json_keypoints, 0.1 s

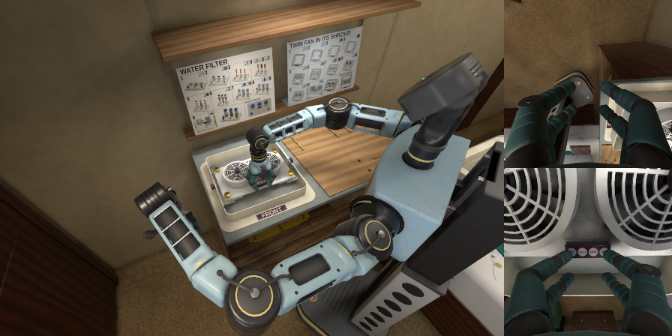R 489 86 81, -8 4 -100, -47 -88 0, 40, tips 18 -28 131, 19 28 131, -19 28 131, -19 -28 131. L 456 447 179, -8 -15 -99, 86 -50 0, 32, tips 19 24 131, 19 -24 131, -19 -24 131, -19 24 131. Base. Camera 74 566 828, 48 -50 -72, -76 -65 -6
{"right": {"points": [498.8, 80.8, 200.5, 503.6, 112.3, 81.0, 475.4, 59.4, 81.0], "thumb": [18.3, -28.2, 130.6], "index": [18.6, 27.9, 130.8], "middle": [-18.6, 28.3, 131.3], "ring": [-18.6, -27.9, 131.2]}, "left": {"points": [466.2, 464.5, 297.2, 478.4, 433.4, 179.0, 433.6, 459.6, 178.9], "thumb": [19.0, 23.9, 131.1], "index": [18.6, -24.2, 130.7], "middle": [-18.6, -24.1, 131.2], "ring": [-18.6, 24.2, 130.9]}, "base": [0.0, 0.0, 0.000]}

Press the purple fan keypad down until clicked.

{"right": {"points": [498.5, 81.1, 193.0, 503.5, 112.7, 73.5, 475.1, 59.4, 73.5], "thumb": [18.2, -28.4, 130.6], "index": [18.6, 28.2, 130.4], "middle": [-18.6, 28.6, 130.8], "ring": [-18.6, -27.7, 130.7]}, "left": {"points": [466.0, 464.4, 297.1, 478.4, 433.3, 179.0, 433.3, 459.6, 178.9], "thumb": [19.2, 23.7, 130.9], "index": [18.6, -24.3, 130.6], "middle": [-18.6, -23.9, 130.4], "ring": [-18.6, 24.3, 130.9]}, "base": [0.0, 0.1, 0.000]}
